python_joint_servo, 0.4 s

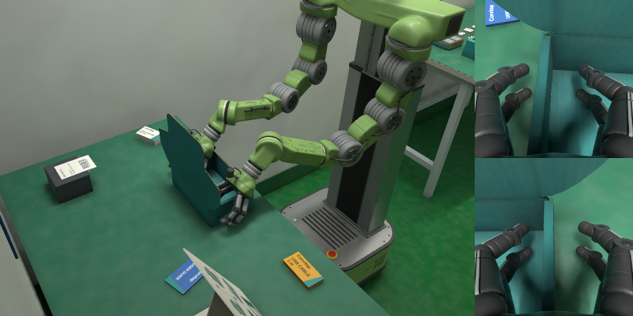R joints -13 3 55 52 10 -75 124, 725 -96 837, 74 0 -67, 0 -100 0, 62, tips 18 -39 147, 18 39 147, -18 39 147, -18 -39 146. L joints -9 8 36 71 13 -80 123, 723 134 833, 75 4 -66, 4 -100 -2, 62, tips 18 39 147, 18 -39 147, -18 -39 146, -18 40 147. Torso joints 577. Base. Camera 1249 985 1830, -45 -65 -62, -83 56 1
right.servo_j([-0.222, 0.053, 0.956, 0.911, 0.174, -1.301, 2.170])
right.gripper.move(0.062)
right.move_thumb(0.018, -0.039, 0.147)
right.move_index(0.018, 0.039, 0.147)
right.move_middle(-0.018, 0.039, 0.147)
right.move_ring(-0.018, -0.039, 0.146)
left.servo_j([-0.157, 0.146, 0.632, 1.233, 0.226, -1.390, 2.149])
left.gripper.move(0.062)
left.move_thumb(0.018, 0.039, 0.147)
left.move_index(0.018, -0.039, 0.147)
left.move_middle(-0.018, -0.039, 0.146)
left.move_ring(-0.018, 0.040, 0.147)
torso.move(0.577)
base.move(0.000, 0.000, 0.000)

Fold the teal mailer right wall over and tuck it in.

right.servo_j([-0.207, 0.183, 0.996, 0.862, 0.382, -1.665, 2.252])
right.move_index(0.018, 0.040, 0.147)
right.move_middle(-0.018, 0.040, 0.146)
right.move_ring(-0.018, -0.039, 0.147)
left.servo_j([-0.127, 0.278, 0.700, 1.168, 0.488, -1.804, 2.247])
left.move_thumb(0.018, 0.038, 0.147)
left.move_index(0.018, -0.040, 0.147)
left.move_middle(-0.018, -0.040, 0.147)
torso.move(0.581)
base.move(0.000, 0.000, 0.001)
